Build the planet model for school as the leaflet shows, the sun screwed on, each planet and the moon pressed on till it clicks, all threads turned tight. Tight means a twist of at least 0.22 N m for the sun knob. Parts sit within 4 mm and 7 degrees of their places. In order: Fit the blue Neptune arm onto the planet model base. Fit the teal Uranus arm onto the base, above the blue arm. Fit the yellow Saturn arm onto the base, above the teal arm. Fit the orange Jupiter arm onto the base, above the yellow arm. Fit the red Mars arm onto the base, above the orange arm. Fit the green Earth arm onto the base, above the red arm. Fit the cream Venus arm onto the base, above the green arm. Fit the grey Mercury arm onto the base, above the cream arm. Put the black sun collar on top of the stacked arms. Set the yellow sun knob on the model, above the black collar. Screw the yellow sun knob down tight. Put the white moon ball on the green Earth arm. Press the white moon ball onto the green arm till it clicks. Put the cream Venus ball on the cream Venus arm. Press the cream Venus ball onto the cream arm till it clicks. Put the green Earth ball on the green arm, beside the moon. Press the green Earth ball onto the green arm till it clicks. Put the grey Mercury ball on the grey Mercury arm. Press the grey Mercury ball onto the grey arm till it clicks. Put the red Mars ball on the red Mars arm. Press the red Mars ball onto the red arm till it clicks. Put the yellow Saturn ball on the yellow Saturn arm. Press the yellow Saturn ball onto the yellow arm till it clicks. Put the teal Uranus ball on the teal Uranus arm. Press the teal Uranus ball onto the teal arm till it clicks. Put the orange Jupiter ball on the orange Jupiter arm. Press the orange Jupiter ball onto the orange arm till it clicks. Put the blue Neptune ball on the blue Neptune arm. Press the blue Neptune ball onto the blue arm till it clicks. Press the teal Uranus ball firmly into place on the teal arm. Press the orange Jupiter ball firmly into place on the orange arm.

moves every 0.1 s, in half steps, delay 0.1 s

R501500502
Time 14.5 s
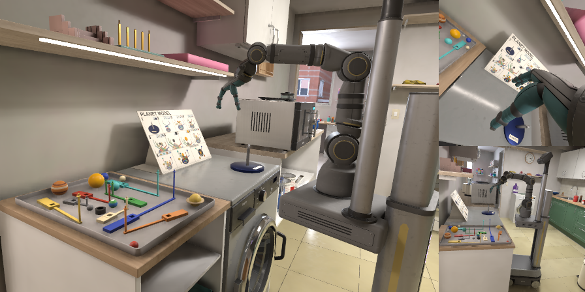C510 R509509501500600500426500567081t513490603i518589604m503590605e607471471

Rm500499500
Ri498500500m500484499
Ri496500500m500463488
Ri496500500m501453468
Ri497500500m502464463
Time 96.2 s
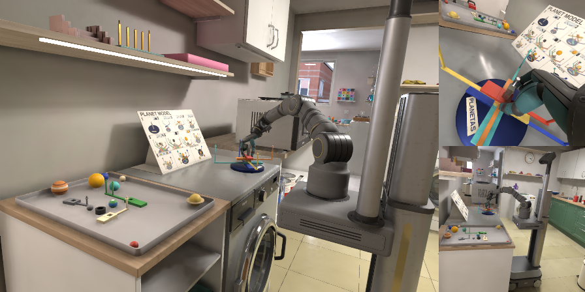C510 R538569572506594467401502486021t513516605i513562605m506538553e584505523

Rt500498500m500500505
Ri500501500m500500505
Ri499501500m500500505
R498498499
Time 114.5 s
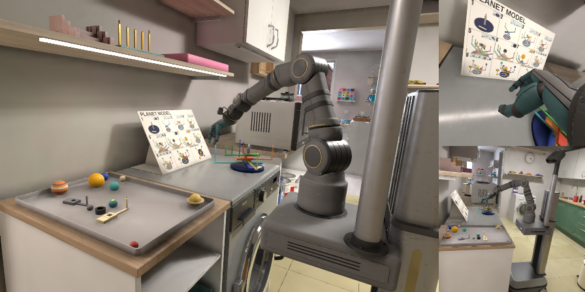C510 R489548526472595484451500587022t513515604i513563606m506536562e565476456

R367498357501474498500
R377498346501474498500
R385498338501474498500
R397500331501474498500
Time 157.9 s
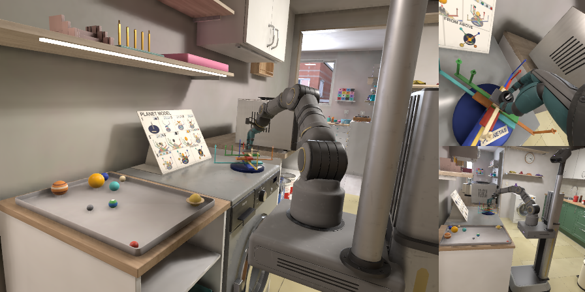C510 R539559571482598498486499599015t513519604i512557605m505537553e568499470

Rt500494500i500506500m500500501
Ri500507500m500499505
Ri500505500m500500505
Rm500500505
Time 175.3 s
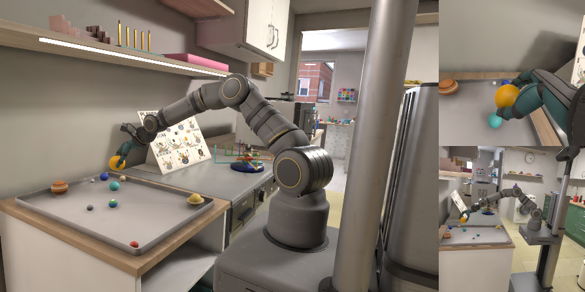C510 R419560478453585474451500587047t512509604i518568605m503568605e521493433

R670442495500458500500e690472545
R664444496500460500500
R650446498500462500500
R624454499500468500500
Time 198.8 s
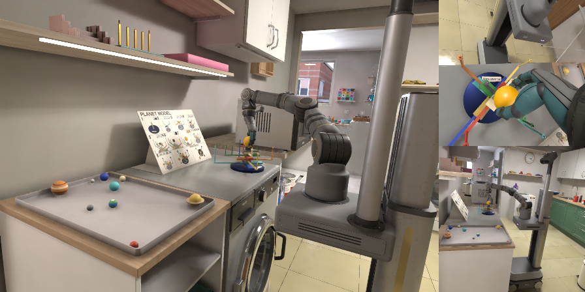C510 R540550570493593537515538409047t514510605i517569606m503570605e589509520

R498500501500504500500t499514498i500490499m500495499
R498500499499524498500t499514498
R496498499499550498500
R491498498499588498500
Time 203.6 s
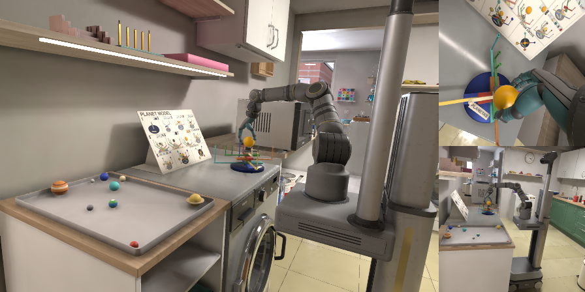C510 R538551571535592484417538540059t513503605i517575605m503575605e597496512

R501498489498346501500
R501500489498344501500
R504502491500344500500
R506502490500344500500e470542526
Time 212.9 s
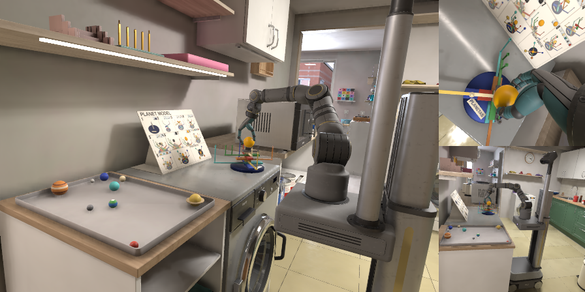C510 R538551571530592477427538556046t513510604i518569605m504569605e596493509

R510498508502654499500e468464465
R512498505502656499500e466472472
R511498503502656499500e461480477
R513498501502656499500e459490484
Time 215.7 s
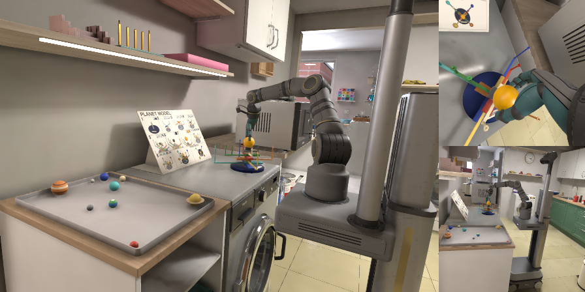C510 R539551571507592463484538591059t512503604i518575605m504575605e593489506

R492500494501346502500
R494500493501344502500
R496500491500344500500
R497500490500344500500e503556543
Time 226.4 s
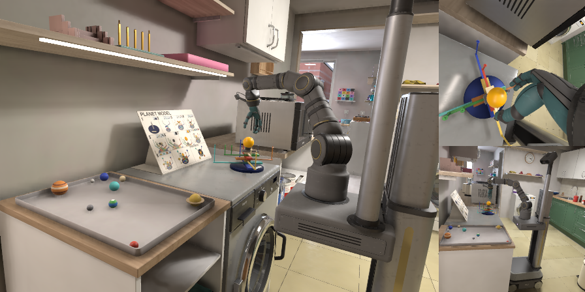C510 R539537571470593478575537555060t513501604i517578606m503569603e582487502

Rt500489499i496511498m502468462
Rt500492499m502481468
Rm501494482
Rm500499493
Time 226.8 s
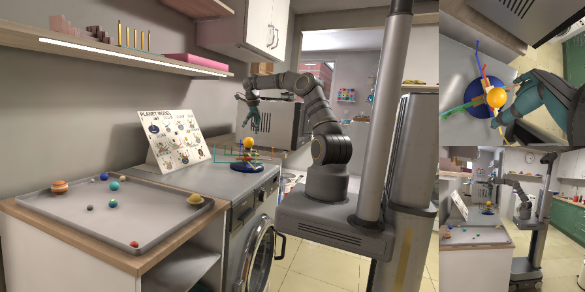C510 R539537571470593478575537555060t513490603i513589604m505537565e582487502

hold
R502500501t500501500i500499500
R513500503502498499500
R530500505501496498500t500502501i499497501
R560498507503490497500i500498501
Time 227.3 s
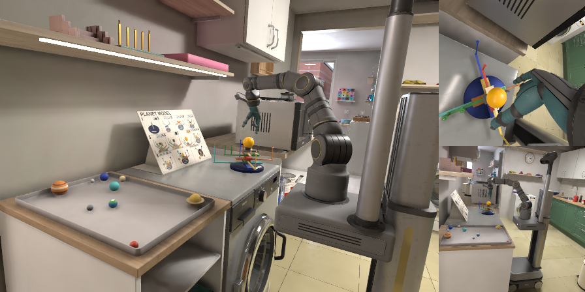C510 R540537572470593479575537555059t513491603i513588604m505537563e583486501

R589498510505486495500t500505501i500495501
R619498513509482494500t500504501i500496501
R640498515511478493500t500505501i500495501
R651498517511476493500t500505501i500495501e554468447
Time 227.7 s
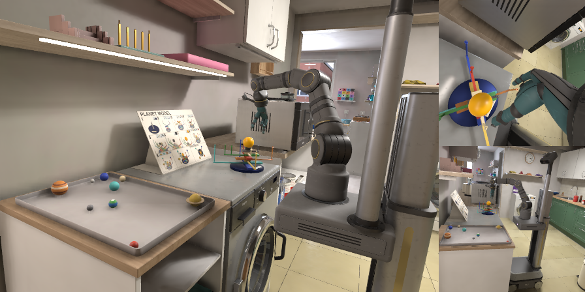C510 R555537573474594479571533562053t513495605i513583605m505537563e590481495

R657498517511476493500t500512502i500488502m500500497
R657500517511476493500t500503500i500496500m501500500
R657498517513476493500
R657498517513476493500t500498499i500502499m500500501
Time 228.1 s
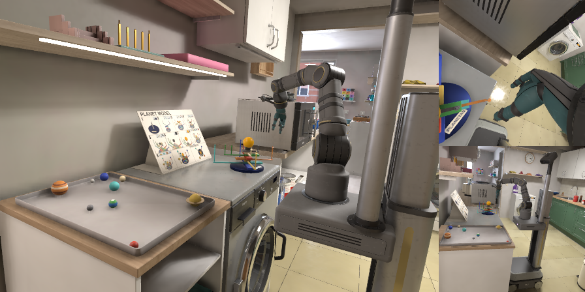C510 R579536576480596482563527573041t513502606i513575606m505537562e597477488

R657498515513476495500t500503499i500499499
R657500515513476495500t500507499i500497499
R657500517513476495500t500509500i500496500
R657498517513476495500t500503500i500495500
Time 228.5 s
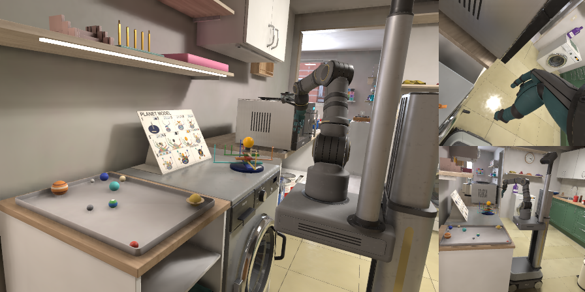C510 R605536579484598486553520582037t513505605i513574605m505537562e602477484

R655498518514478496500t500503500i500494500e554512502
R644498514514480496500t500502500e559516505
R627500513512482497500i500495500
R598500510510486497500t500503500i500496500
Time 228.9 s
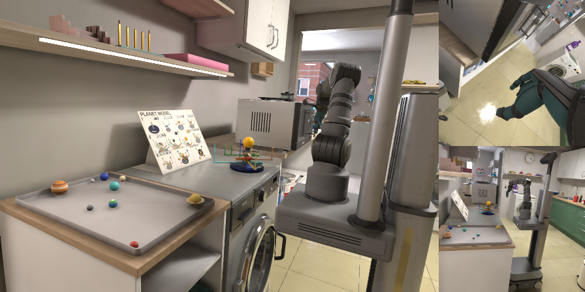C510 R629536582488599492543513589030t513509605i513568605m505537562e610479485

R566500508506490498500t500504500
R536498505t500504500
Rt500505500i500495500
Rt501511498i501487498m500500497
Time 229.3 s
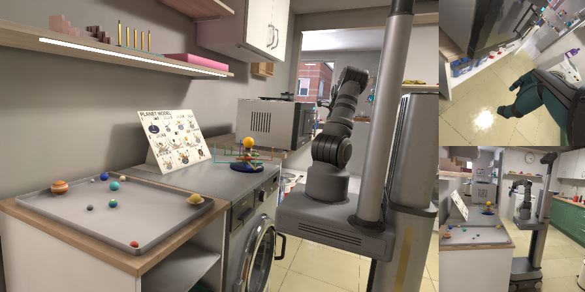C510 R640536583489599494538510592025t513513605i513565605m505537562e615481486

Rt500503500i500497500m501500500
Rt499498500i499504500m500500501
Ri499508501
hold
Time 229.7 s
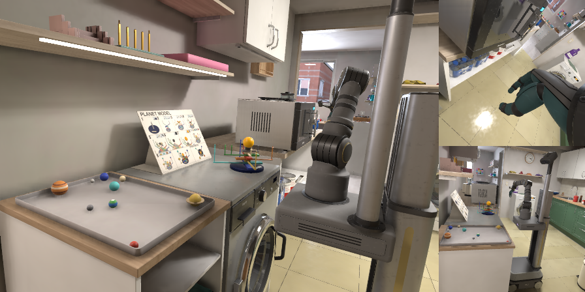C510 R640536583489599494538510592020t513517604i513561605m505537562e615481486

hold
Rt500499500
R496500501
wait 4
B500503500
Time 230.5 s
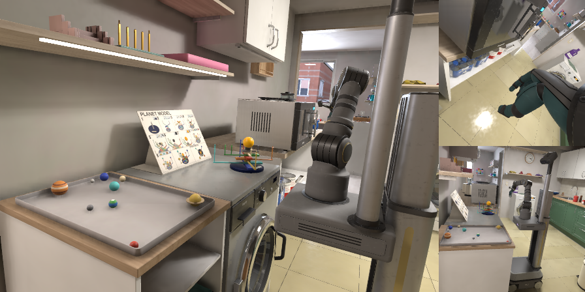C510 R640536583489599494538510592024t512514604i513564605m505537562e614481486

B500508500
B500514500
B500519500
B500524500
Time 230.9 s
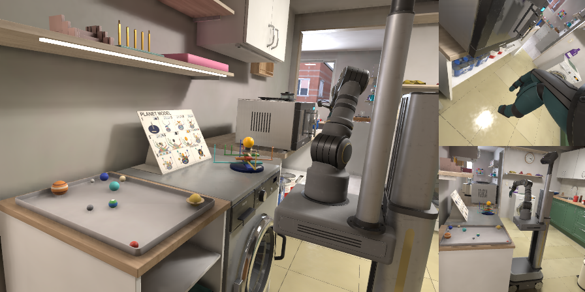C510 R638536579489599494538510592024t512514604i513564605m505537562e612481482

B500529500
B499535500
B499540500
B500544499
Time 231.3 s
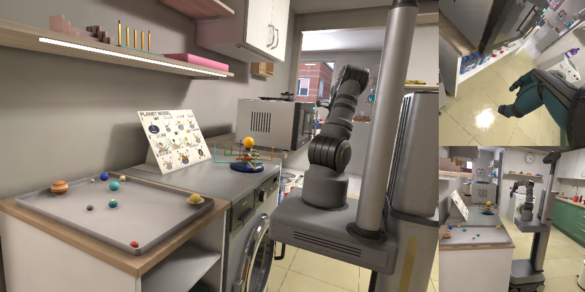C510 R632536566489599494538510592024t512514604i513564605m505537562e606481469

B500548499
B500553500
B499558500
B499561499
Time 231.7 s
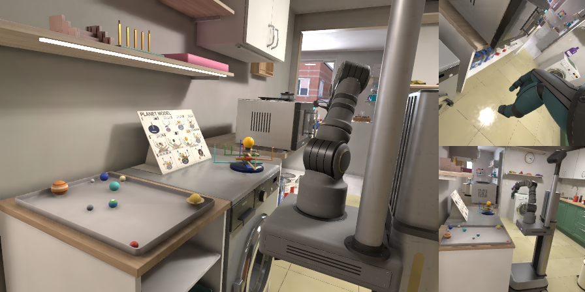C510 R622536548489599494538510592024t512514604i513564605m505537562e596481450

B499564499
B500567500
B500570500
B500573499
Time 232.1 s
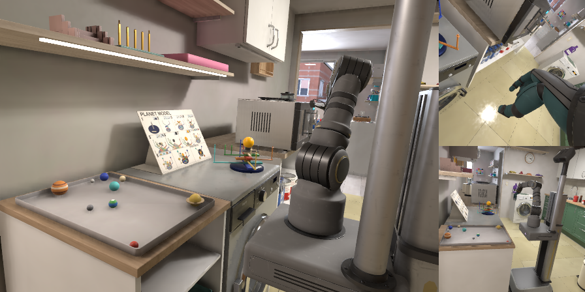C510 R609536523489599494538510592024t512514604i513564605m505537562e583481426

B499575499
B499576500
B499577500
B500579499
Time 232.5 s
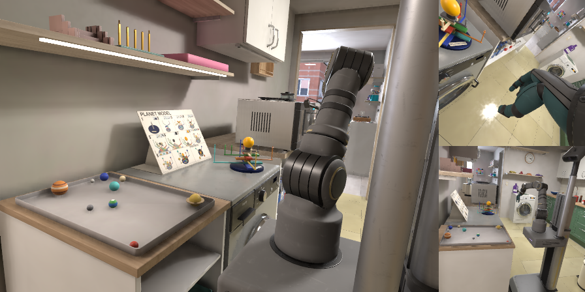C510 R595536496489599494538510592024t512514604i513564605m505537562e569481399

B499579499
B499579500
B499579500
B500579499
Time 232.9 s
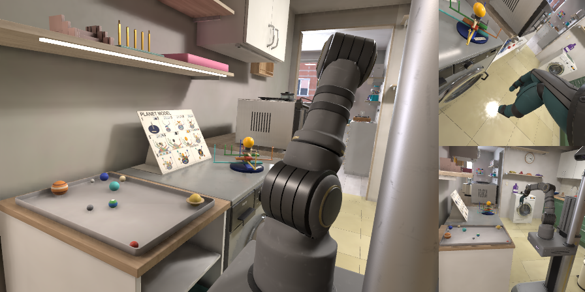C510 R580536467489599494539510592024t512514604i513564605m505537562e553481370

B500577499
B499576500
B499574500
B499572499
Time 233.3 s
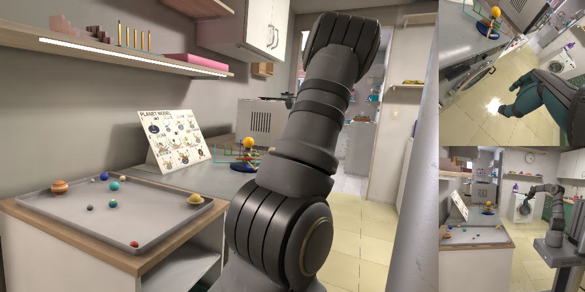C510 R565536439489599494539510592024t512514604i513564605m505537562e539481342

B500569499
B500567500
B500564500
B499560499
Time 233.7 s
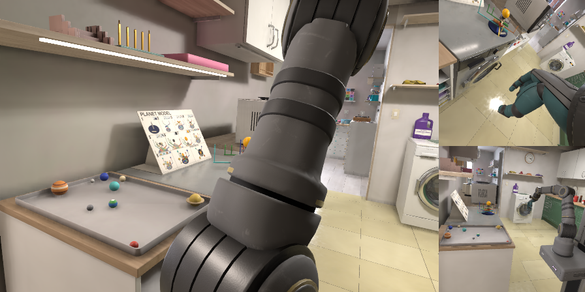C510 R552536414489599494539510592024t512514604i513564605m505537562e526481317

B499556499
B499552500
B500548500
B500543500
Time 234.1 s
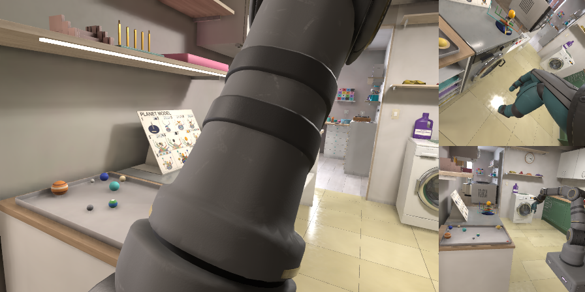C510 R542536395489599494539510592024t512514604i513564605m505537562e515481298

B500538500
B500533500
B500528500
B500523500
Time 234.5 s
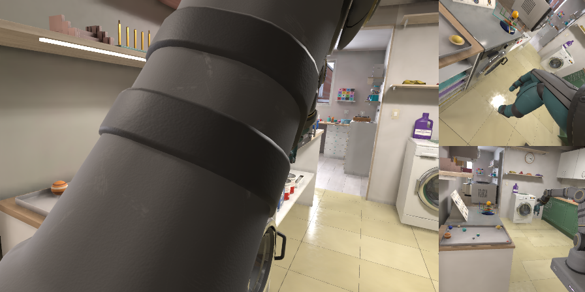C510 R535536382489599494539510592024t512514604i513564605m505537562e509481286

B499518499
B499512499
B500506500
B502502500
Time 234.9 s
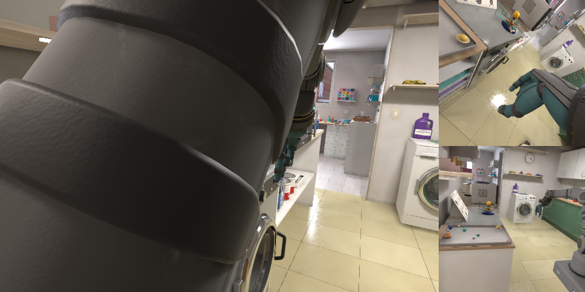C510 R533536377489599494539510592024t512514604i513564605m505537562e506481281

B508500500
B516499500
B525499500
B533498500
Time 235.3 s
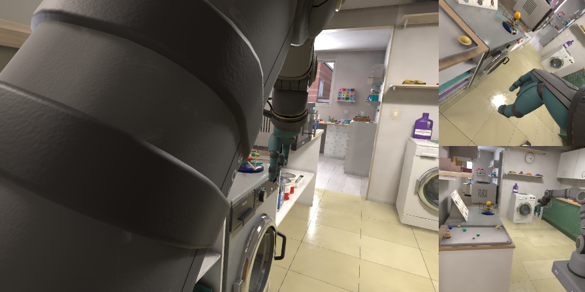C510 R528536380489599494539510592024t512514604i513564605m505537562e501481284

B541498501
B548497501
B554497500
B560497500
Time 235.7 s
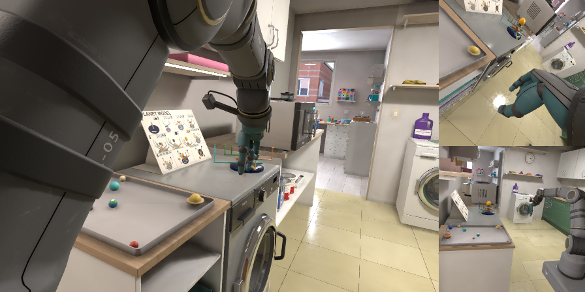C510 R511536391489599494539510592024t512514604i513564605m505537562e485481294

B565497500
B569497500
B572497500
B574497500
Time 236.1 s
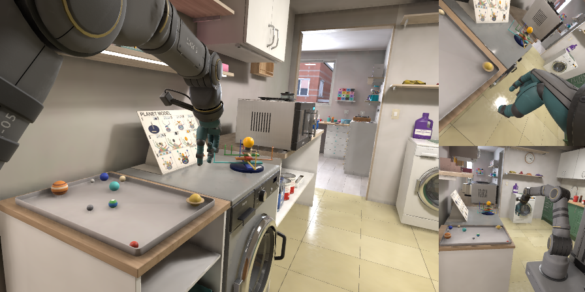C510 R488536405489599494539510592024t512514604i513564605m505537562e461481308

B575496500
B575496500
B574496501
B571497501
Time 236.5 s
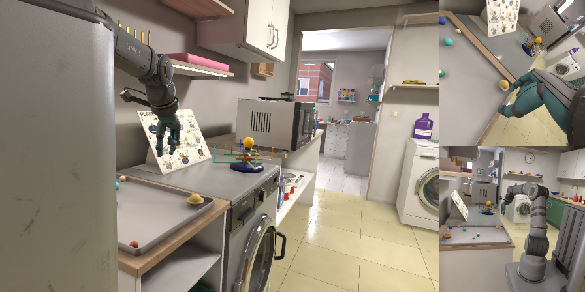C510 R461536421489599494539510592024t512514604i513564605m505537562e435481324

B568497500
B564497500
B558497500
B552498500
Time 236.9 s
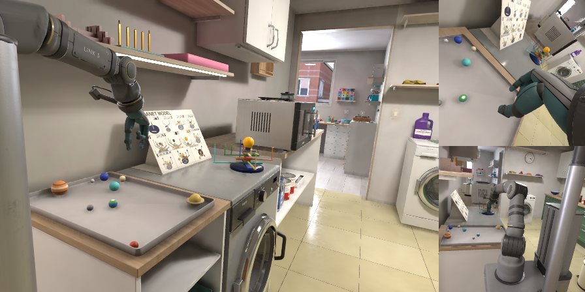C510 R438536435489599494539510592024t512514604i513564605m505537562e412481338

B546498500
B538498500
B530498500
B522499500
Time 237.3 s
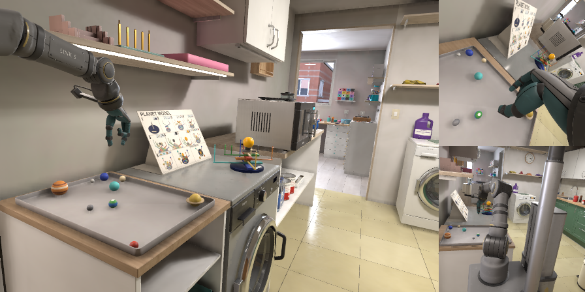C510 R424536444489599494539510592024t512514604i513564605m505537562e398481347

B513500500
hold
hold
hold
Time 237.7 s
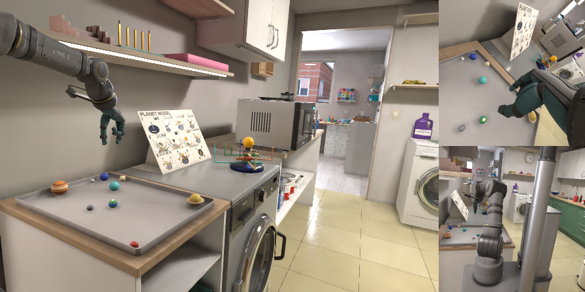C510 R422536445489599494539510592024t512514604i513564605m505537562e395481348

hold
R489506511t500501500
R479516522502498499500i500499500
R462532545504494499500t501505499i501495499m500500499
